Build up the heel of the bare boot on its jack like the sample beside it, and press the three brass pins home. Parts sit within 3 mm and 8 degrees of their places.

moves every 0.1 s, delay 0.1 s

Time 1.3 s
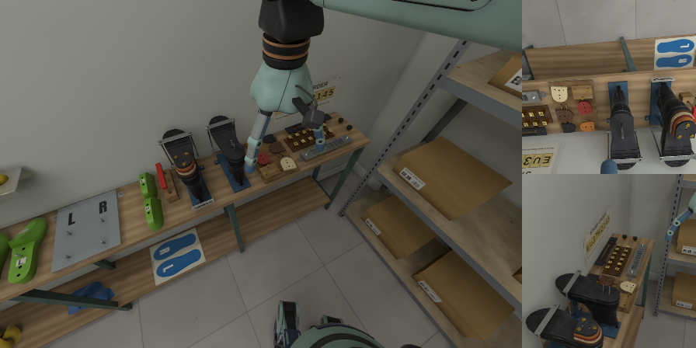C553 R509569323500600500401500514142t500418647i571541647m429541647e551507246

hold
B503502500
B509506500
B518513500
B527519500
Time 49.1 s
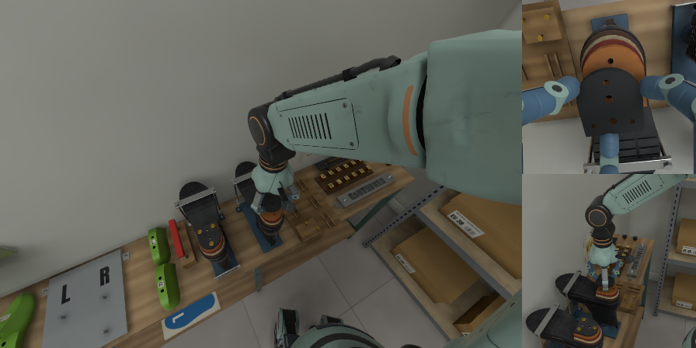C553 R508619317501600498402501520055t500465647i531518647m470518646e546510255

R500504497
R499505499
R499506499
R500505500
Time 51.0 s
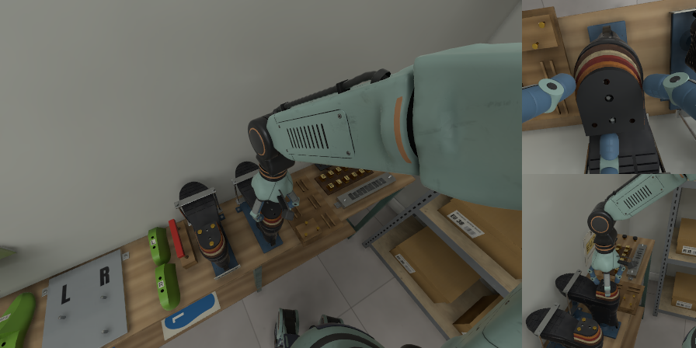C553 R508622315501600497402501520063t500461647i534520647m466520646e545510256

R503484500t500506500i495497500m505497500
R518481501t500512500i490494500m510494500
R534483503t500513500i490494500m510494500
R546492504t500513500i490494500m510494500
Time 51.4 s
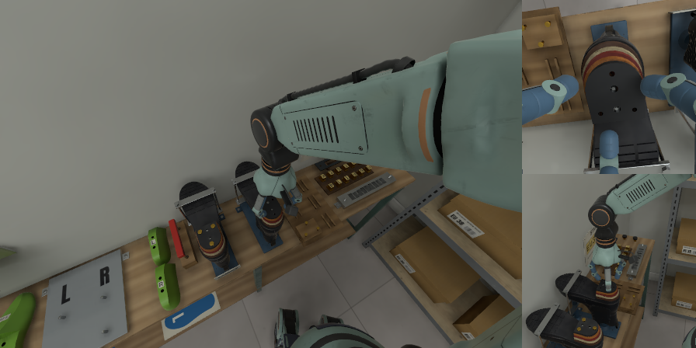C553 R511617315501600497402501520054t500466647i531518647m469518647e548509252

R551502504500500500500t500506500i490494500m510494500
R551512505501500500500t500506500i496497500m504498500
R549521505i495497500m504497500
R542532504t500504499i497498499m503498499
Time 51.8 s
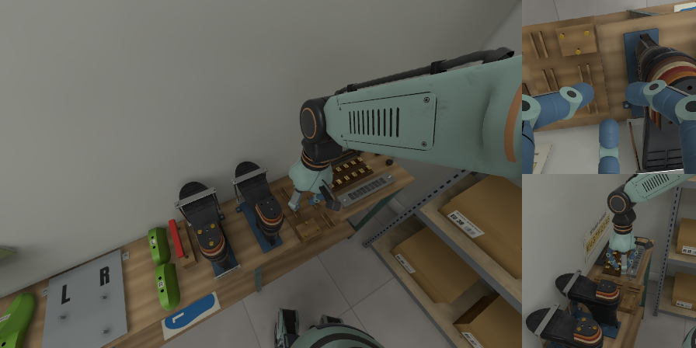C553 R531617317499600498402500520030t500477647i520511647m480511647e553507248

R534541503501500499500t500506498i493496497m507496497
R525547503t500501500i499499500m501499500
R518551502t500499501
R514552502501500499500t500497501
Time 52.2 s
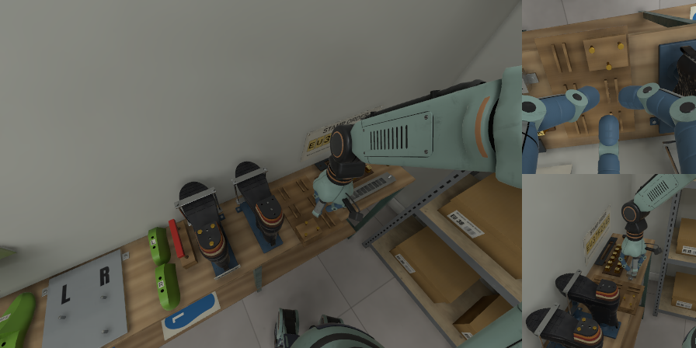C553 R546633318499600498402500520019t500483646i515509645m485509645e554510257

R512552501m499501501
R510552500501500500500
R507549501
R504538501
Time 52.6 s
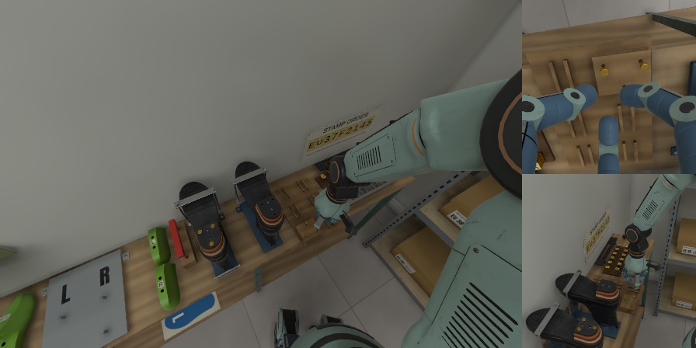C553 R552658319500600499402500520024t500480647i517509647m482510647e555521279

R502525500
R501513499
R500504499501500500500
hold
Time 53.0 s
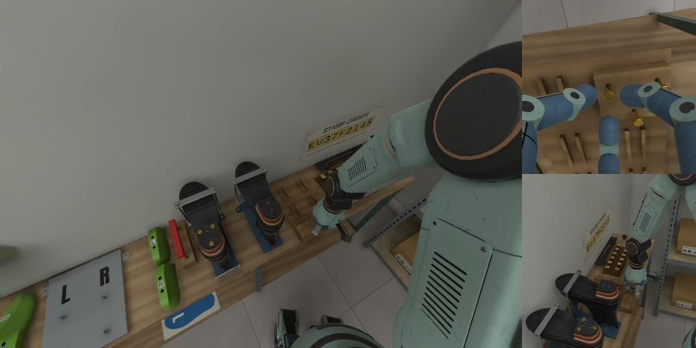C553 R553668319500600499402500520024t500480647i517509647m482510647e555525284

hold
R497506502498500495500t500501500i499500500m501500500
R496513504497500492500t500504499i495498498m505497498
R497514505498500494500t500503500i498499500m503499500
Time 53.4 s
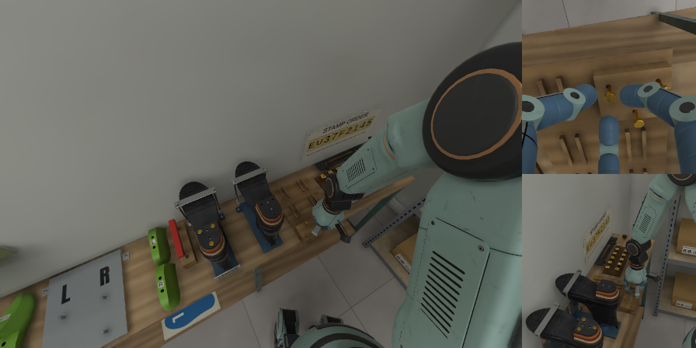C553 R552669319502600499402502520024t500480647i517509647m483510647e554526285

R499510502t500503498i496498498m504497498
R501505500500500499500t500499501i501501501m499500501
Rt500500501i501500501m500500501
Rt500500501m499501501
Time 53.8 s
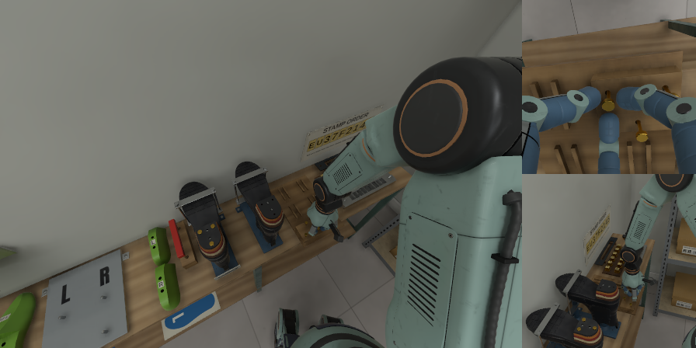C553 R552673320508600497402508520016t500483646i513508645m486508646e551530290

Rt500505500i497498500m504498500
Rt500506500i496497500m505497500
Ri495497500
Rt500505500i496498500m505497500
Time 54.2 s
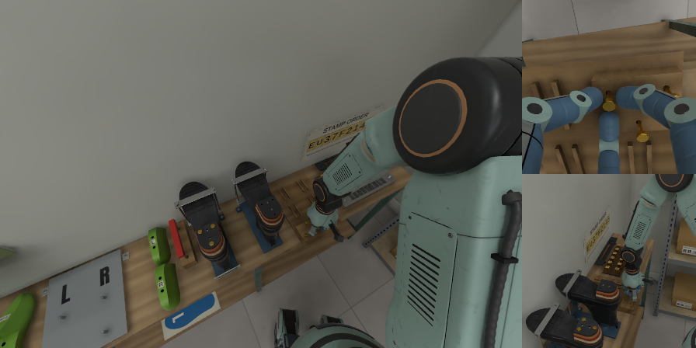C553 R552673320508600497402508519011t500487647i512507647m488507647e551530290

Rt500501500i499500500m505497500
Rt500500499i500500499m505497499
Rt500504498i495496497m504498497
Rt500506497i493495496m504498496
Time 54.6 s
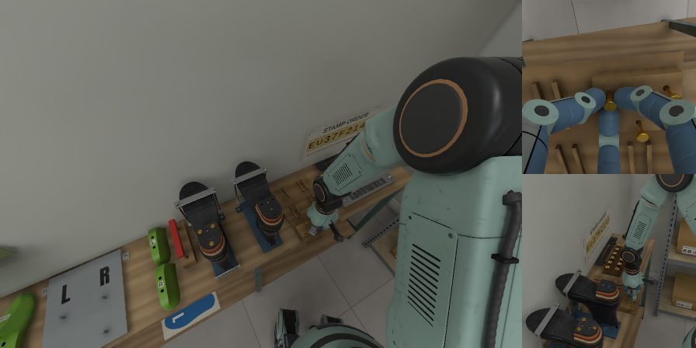C553 R552673320508600497402508519009t500488647i512507647m491505648e551530289

R500499500m503498497
R499492500i493496497
R499481500
R500465499i494496497m504498498
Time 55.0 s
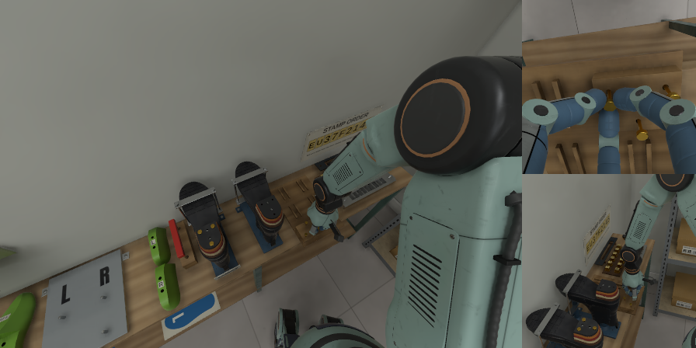C553 R552671320508600497402508519007t500489647i511506647m491505646e551527286

R499453499
R498447500
R497446502t500506497i493495496m506497497
R496446502
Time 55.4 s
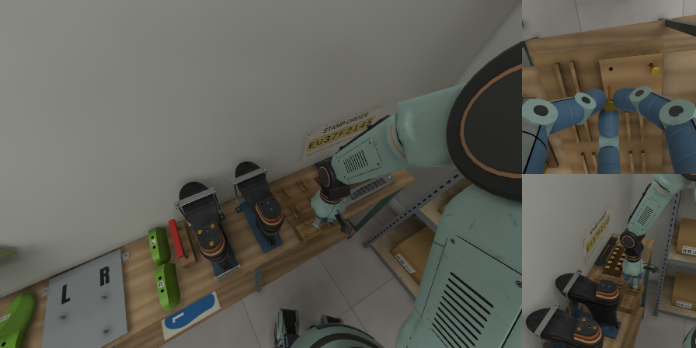C553 R551651320508600498402508520007t500489647i511507647m491505646e552516270

R495446502t500507497i492494496
R493446501499500501500
R489447501
R479453501500500502500m507497497
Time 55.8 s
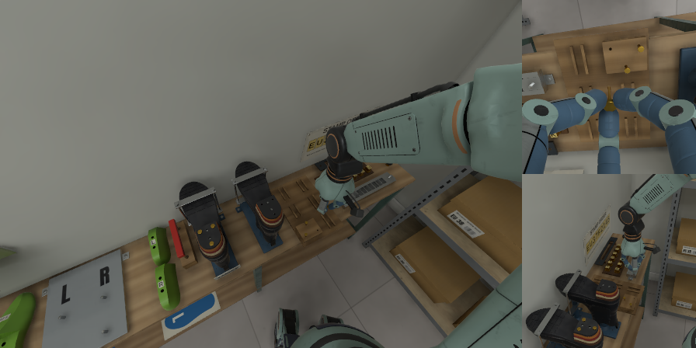C553 R549630321508600497402508519007t500489647i511506647m491505646e553510257

R468460499501500502500
R457472497501500502500
R451484496500500503500
R448493496500500503500
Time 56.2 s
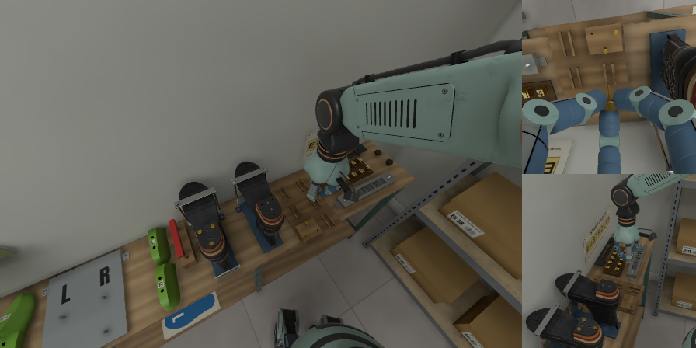C553 R536613320505600499402505519007t500489647i511507647m492505647e553507248

R447499495501500503500
R447502495501500503500
R451503495
R461502497500500502500
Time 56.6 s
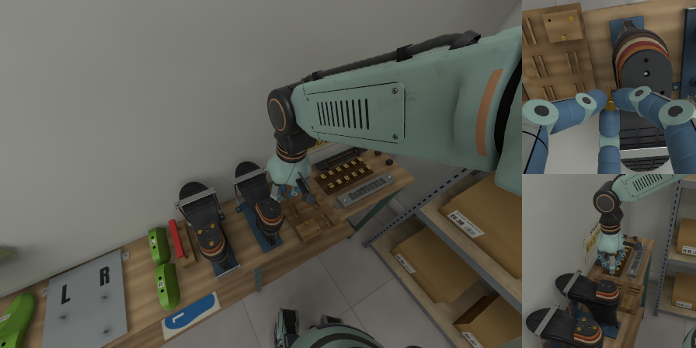C553 R514611318502600500402502519006t500489647i511507647m492505647e549508250

R474502498
R487501499t500505498i493494496m505497497
R496501499t500504499i494495497m504497498
Rt500504498
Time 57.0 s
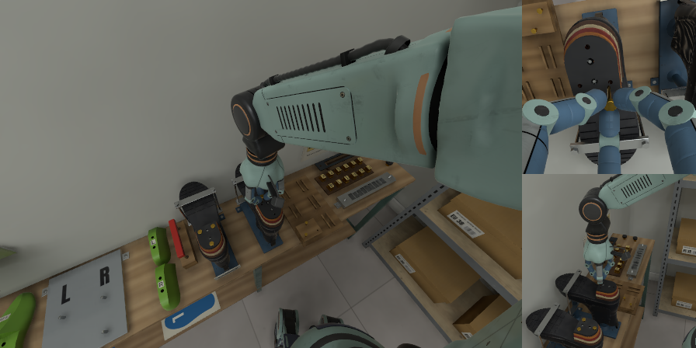C553 R501611317501600500402501519007t500489647i511506647m492505647e546509253

R500500500500500501500m504498498
Ri494495496
hold
R501501500
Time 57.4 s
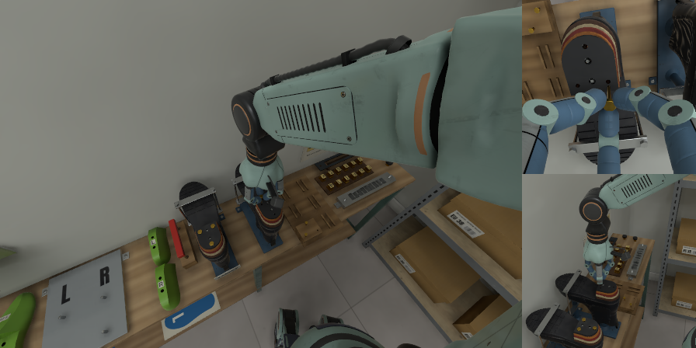C553 R501611317500600500402500519007t500488647i511506647m491505647e546509253

R501502500499500500500
R501504500498500501500
R501505501
R500505502
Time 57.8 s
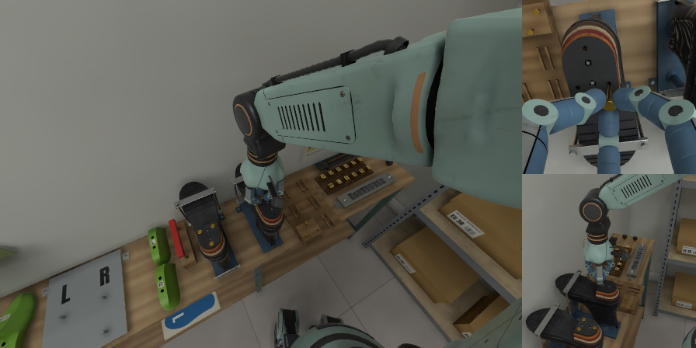C553 R501612317499600498402499520007t500488647i511506647m491505647e546509253

R499507501
R500508500
R500508500
R500507500
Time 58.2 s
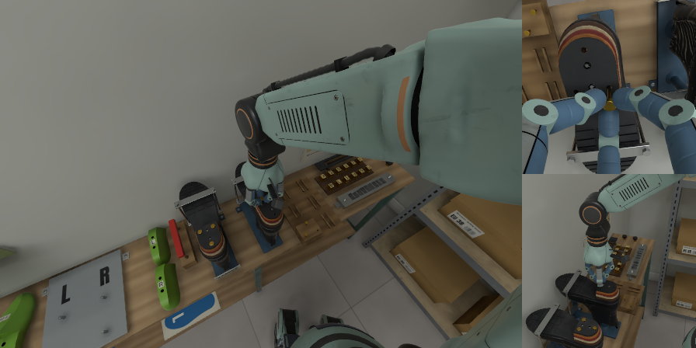C553 R502616317499600498402499519007t500488647i511506647m491505647e545510255

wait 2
Rt500506498
Ri493495496m505497497
Rt500504499i496497498m503498499
Rt500501499i498499499m501499499
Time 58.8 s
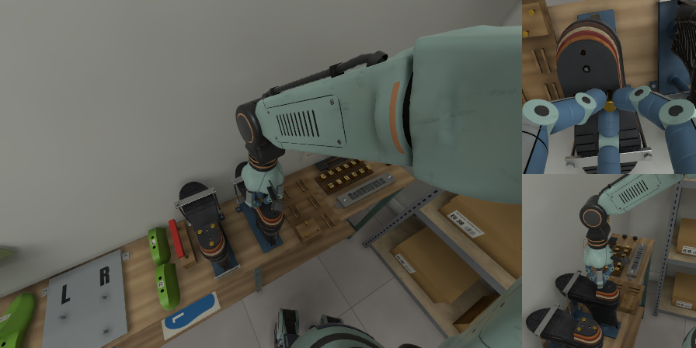C553 R501617317499600498402499519007t500488647i511506647m491505647e544510256

Rt500499499i501500500m499501500
R500501500t500497500i503501500m497502500
Rt500497500i503501500
hold
Ri500501500m498501500
Ri499500500
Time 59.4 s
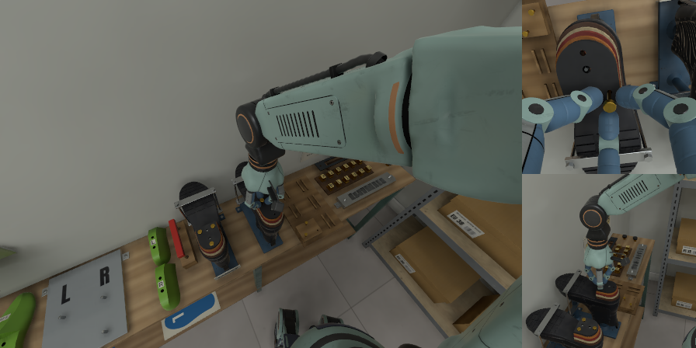C553 R502617317499600498402499519014t500485647i514508647m488507647e544510256

R500499500
R499493499501500499500
R499488498502500499500
R499491498
hold
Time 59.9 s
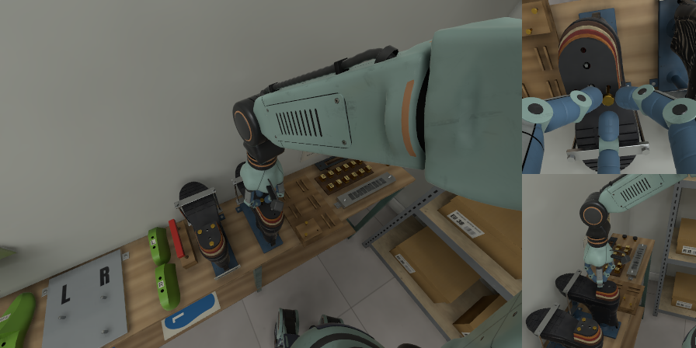C553 R501614317500600500402500519014t500485647i513507647m487507647e545509254

R500499501
Rt500506500i495497500m505498500
R500500500
Rt500506500i495497500m505497500
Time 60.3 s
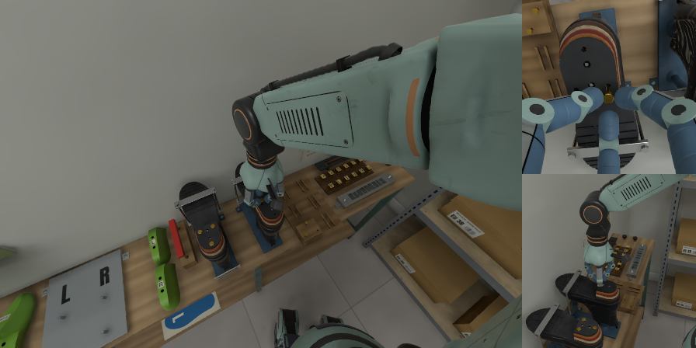C553 R501613317500600500402500519008t500489647i510506647m490506647e545509253

Rt500506499i494497499m505497499
R500501500t500506500i495497500m505497500
R500506500t500502499i498499499m502499499
R500512500t500505498i494496497m505497497
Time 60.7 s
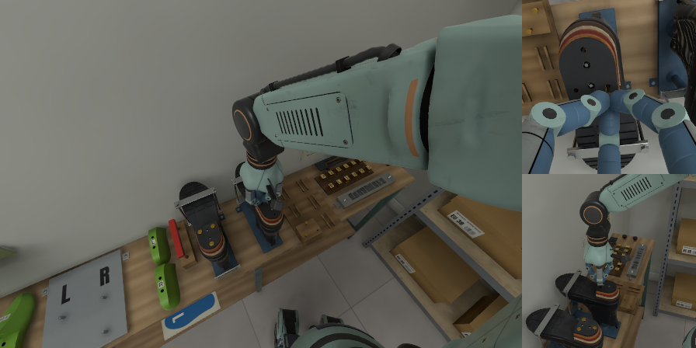C553 R501614317500600500402500519000t500493648i507504648m493505648e545509254

R500516500t500511494i487492491m513492492
R500518500t500522487i473484479m526484480
R500518500
R499515500t500521487i474484479m526484480
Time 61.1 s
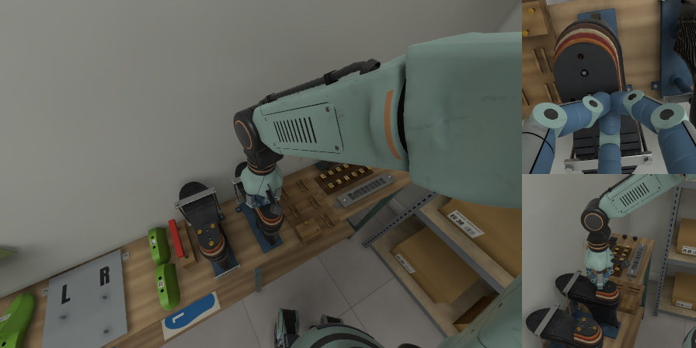C553 R501619317500600500402500519000t500495646i505504647m494504646e544510256

R500511499t500522486i473484478m526484479
Ri473483477m527484477
Rt500523485i472483476m528483477
Rt500524484i471482475m528482475
R499509500i470482474m529482475
R499501500t500525483i470481473m530482473
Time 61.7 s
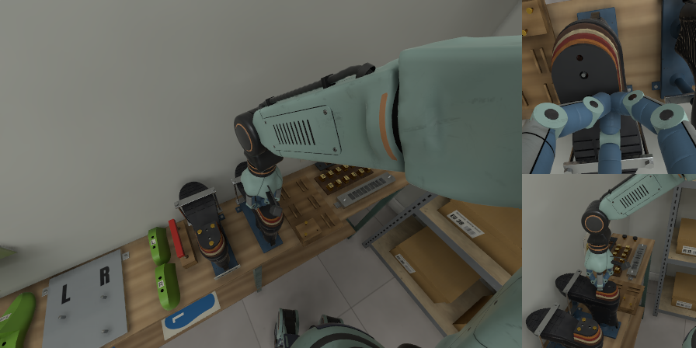C553 R501620317499600500402499519000t500495646i505504646m495504646e543510257

R503493500
R518486500t500516489i478487482m521487482
R536484500t500499497i496497495m503497495
R549491501t500486500i510505500m490505500
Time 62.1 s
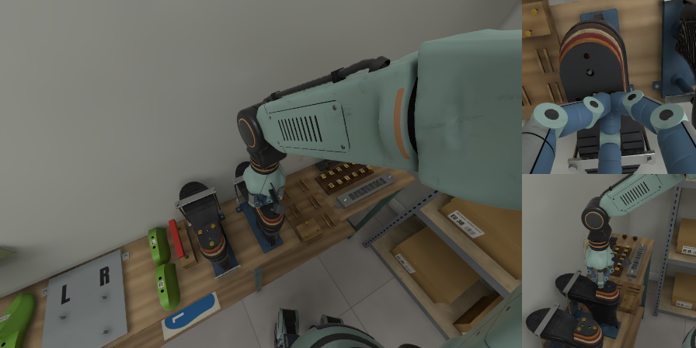C553 R507616317500600500402500519000t500495646i505504646m495504646e548509252

R554500502t500486501i512506501m488506501
R554508502500500499500
R551515501t500495501i506504501
R544528499
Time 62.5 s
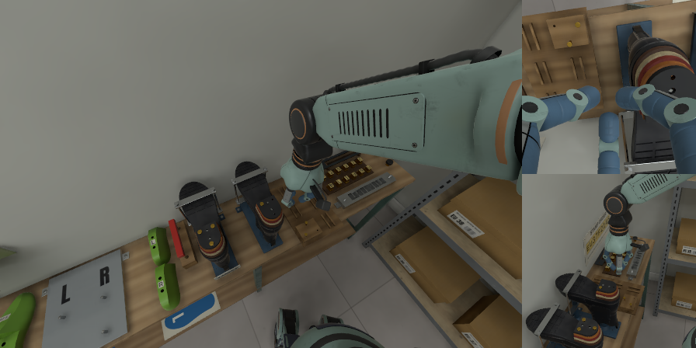C553 R526616318499600500402499519019t500481647i515508647m485508646e552507248

R535540497
R522549496
R510554495
R502555495
